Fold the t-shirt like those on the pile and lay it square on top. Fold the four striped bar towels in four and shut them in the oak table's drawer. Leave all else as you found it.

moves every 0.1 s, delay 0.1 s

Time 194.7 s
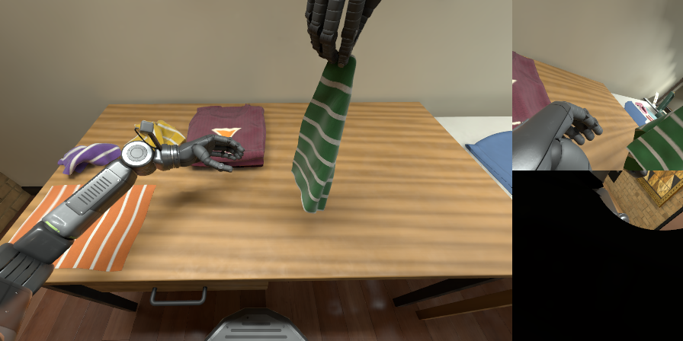C550 R534527328500600501433501426000t513536624i521548625m505548625r487547622l472549610e591510288 L492595342589519459458500409052t515486624i521420626m504419625r487419622l472417609e401598270 E500546

L526503505497513496500
L527504504497513496500
L530504503497513496500
L533504502497513496500
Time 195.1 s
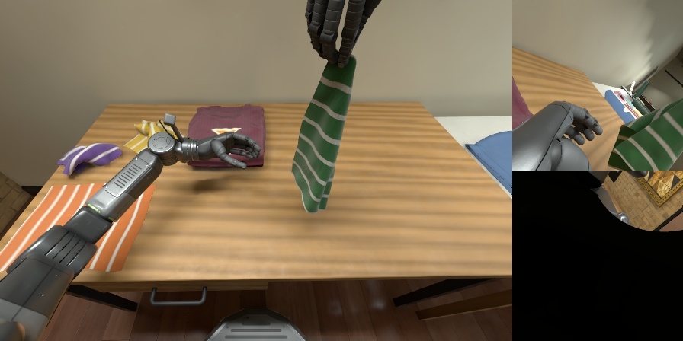C550 R534527327500600501433501426000t513536624i521548625m505548625r487547622l472549610e591510288 L502596344581511443442500418052t515486624i521420626m504419625r487419622l472417609e415600280 E500546

L535503502497513496500
L535504501497513496500
L535502499497512497500
L532499496498511497500
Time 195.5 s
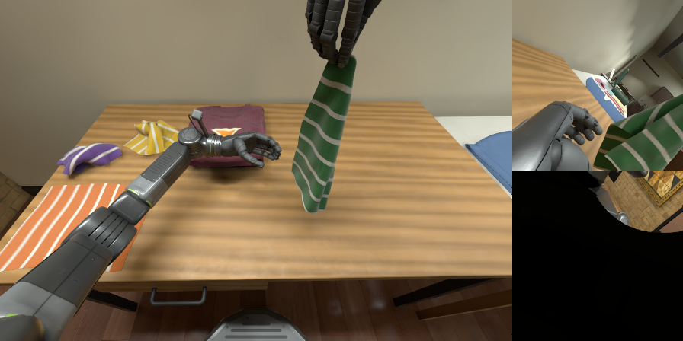C550 R534527327500600501433501426000t513536624i521548625m505548625r487547622l472549610e591510288 L516597345569503428428500431052t515486624i521420626m504419625r487419622l472417609e434597289 E500546

L526497494500509498500
L518495491501506498500
L510493490502504499500
hold
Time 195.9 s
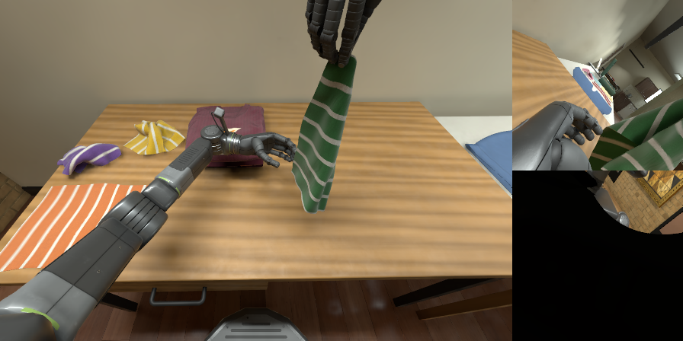C550 R534527327500600500433500426000t513536624i521548625m505548625r487547622l472549610e591510288 L524598345562499422422500438052t515486624i521420626m504419625r487419622l472417609e444594293 E500546

hold
hold
L504491486
L505492482502501499500
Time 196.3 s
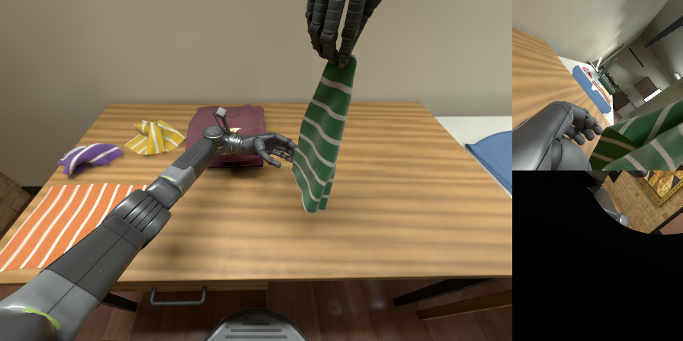C550 R534527327500600501433501426000t513536624i521548625m505548625r487547622l472549610e591510288 L524599345562499422422499438052t515486624i521420626m504419625r487419622l472417609e444594293 E500546

L506494479e505497502
L506495478501500499500e503498502
L506496478501500500500e504499501
L506497478
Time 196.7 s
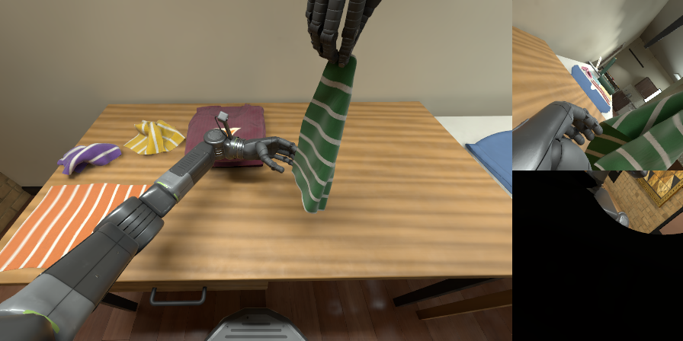C550 R534527327500600501433500426000t513536624i521548625m505548625r487547622l472549610e591510288 L527598339563499422422499437052t515486624i521420626m504419625r487419622l472417609e439598289 E500546

L506498480
L505500483
L503501487
L501501490
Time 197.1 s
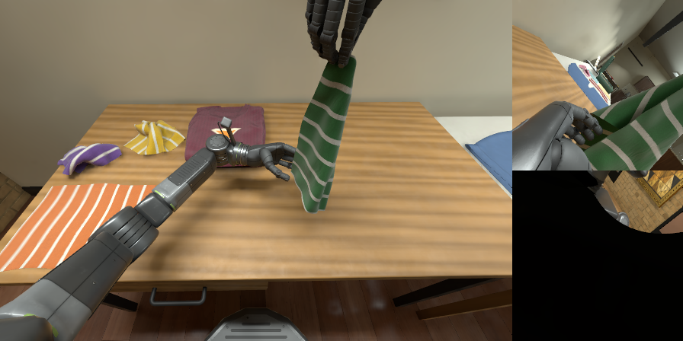C550 R534528327500600500433500426000t513536624i521548625m505548625r487547622l472549610e591510288 L529598333562500422422500438052t515486624i521420626m504419625r487419622l472417609e436601287 E500546

hold
L500500497
hold
hold
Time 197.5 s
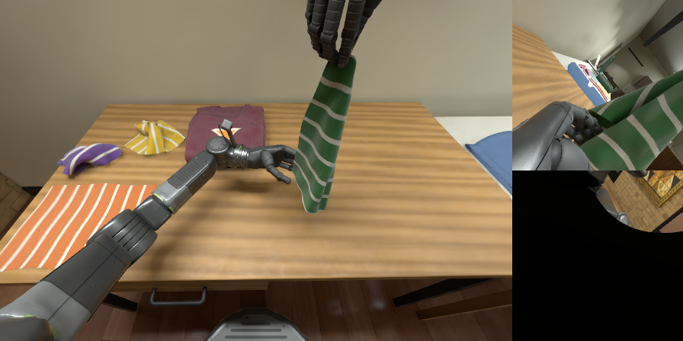C550 R534528327500600500433500426000t513536624i521548625m505548625r487547622l472549610e591510288 L529598332562500422422500438052t515486624i521420626m504419625r487419622l472417609e436601286 E500546

hold
Lt500495500i500506500m500505500r500505500l500504500
L499500497
Li500506499m500505500r500505500l500504500
Lt500496500i500507499m500505500r500505500l500504500
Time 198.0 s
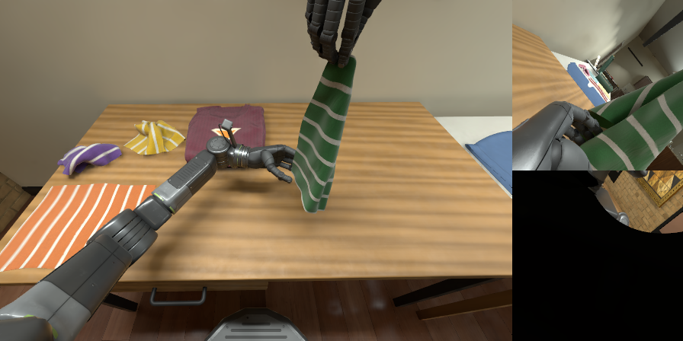C550 R534528327500600500433501426000t513536624i521548625m505548625r487547622l472549610e591510288 L529598332562500422422500438042t515482624i521426626m504424625r487423622l472421609e436601286 E500546

Lt500496500i500506500m500505500r500506500l500504500
Lt500496500m500505500r500506500l500505500
Lt500496500i500504500m500505500r500506500l500505500
Lt500496500i500506500m500505500r500506500l500505500
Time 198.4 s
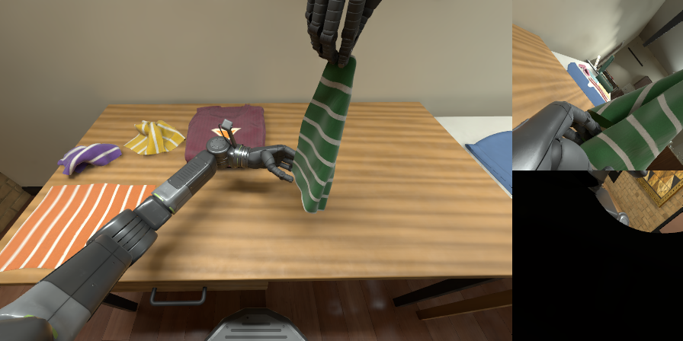C550 R534528327500600501433501426000t513536624i521548625m505548625r487547622l472549610e591510288 L529598332562500422422500438032t515478624i521432626m504430625r487430622l472427609e436601286 E500546

Lt500495500i500506500m500505500r500506500l500505500
Lt500495500i500505500m500505500r500506500l500505500
Lt500495500i500506500m500505500r500506500l500505500
Lt500495500i500506500m500505500r500506500l500505500
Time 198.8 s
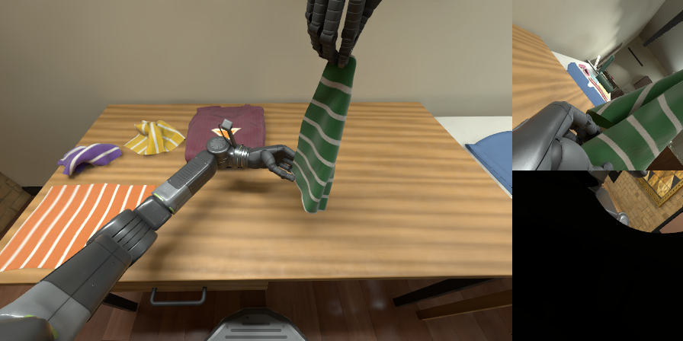C550 R534528327500600501433501426000t513536624i521548625m505548625r487547622l472549610e591510288 L529598332562500422422500438020t515473625i521439626m504436625r487438622l472433609e436601286 E500546

Lt500495500i500506500m500505500r500506500l500506500
Lt500495500i500506500m500505500r500506500l500506500
Lt500495500i500506500m500505500r500506500l500506500
Lt500495500i500506500m500505500r500506500l501506500
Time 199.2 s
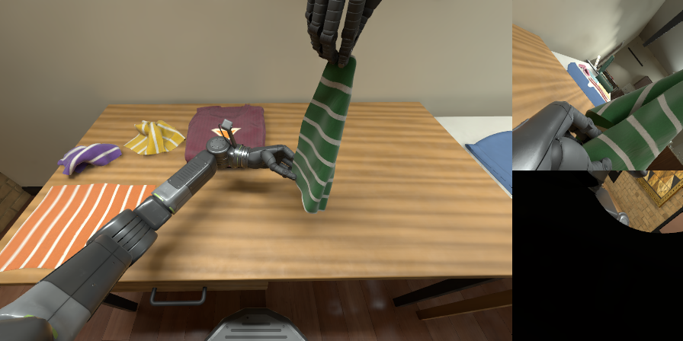C550 R534528327500600500433500426000t513536624i521548625m505548625r487547622l472549610e591510288 L529598332562500422422500438008t515467625i521446626m504442625r487445622l472440609e436601286 E500546

Lt500495500m500505500l501506500
Lt500495500i500506499m500505500r500506499l500506500
Lt500494500m500505500l500506500
Lt499493500m500505500l500506500
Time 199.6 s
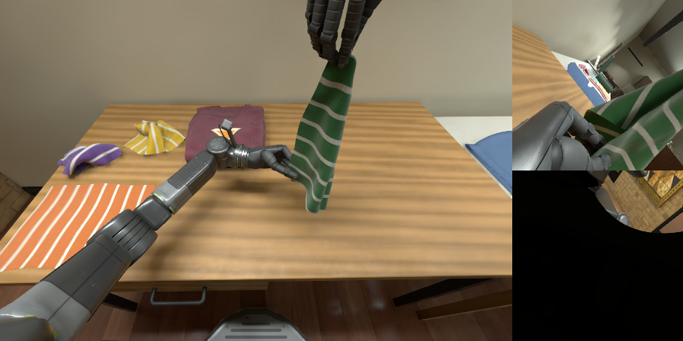C550 R534528327500600500433500426000t513536624i521548625m505548625r487547622l472549610e591510288 L529598332562500422422500438000t515463625i521450625m504448626r487452621l472447610e436601286 E500546

hold
Lt501485495i499508497m500504498
Lt502475490i498513495m500507496
Lt503468486i497516493m501509495
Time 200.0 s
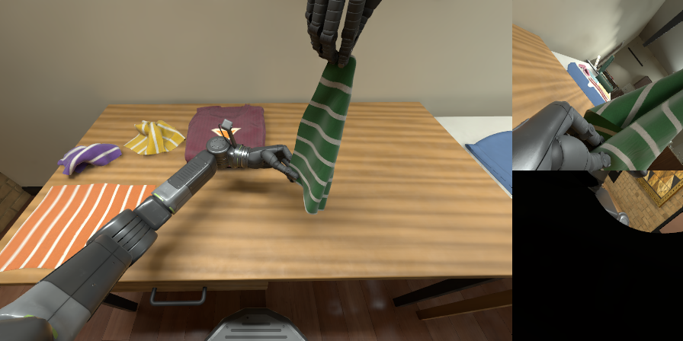C550 R534528327500600500433500426000t513536624i521548625m505548625r487547622l472549610e591510288 L529598332562500422422500438000t515462626i522451625m504450626r487453621l472451610e436601286 E500546

hold
hold
hold
Lt503472487
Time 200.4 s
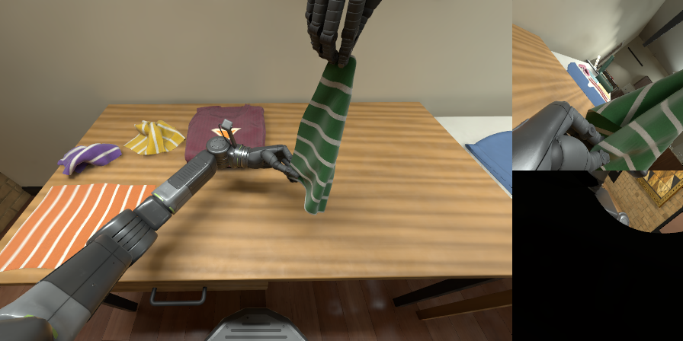C550 R534528327500600500433500426000t513536624i521548625m505548625r487547622l472549610e591510288 L529598332562500422422500438000t515459625i524452625m504450626r487453621l472451610e436601286 E500546

hold
hold
hold
hold
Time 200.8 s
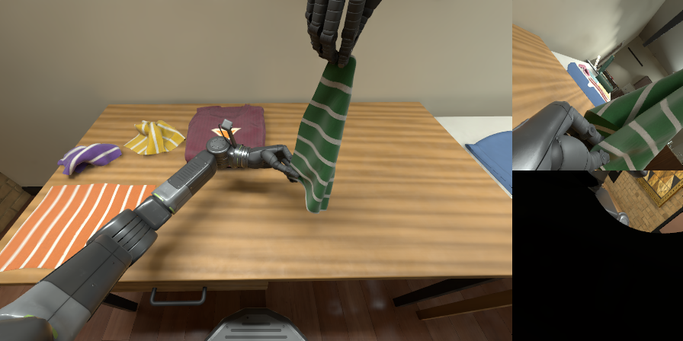C550 R534528327500600500433500426000t513536624i521548625m505548625r487547622l472549610e591510288 L529598332562500422422500438000t516459625i524452625m504450626r487453621l472451610e436601286 E500546

hold
hold
hold
hold
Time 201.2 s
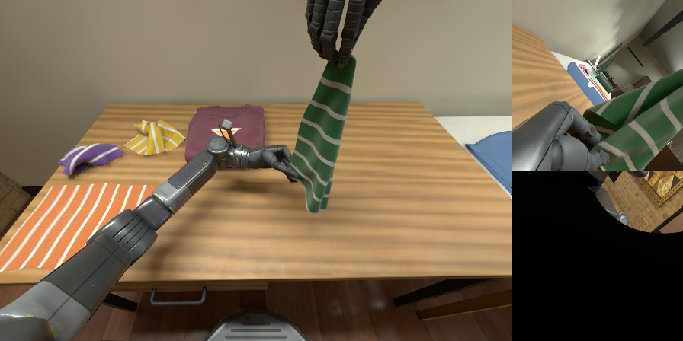C550 R534528327500600500433500426000t513536624i521548625m505548625r487547622l472549610e591510288 L529598332562500422422500438000t516459625i524452625m504450626r487453621l472451610e436601286 E500546

hold
hold
hold
hold
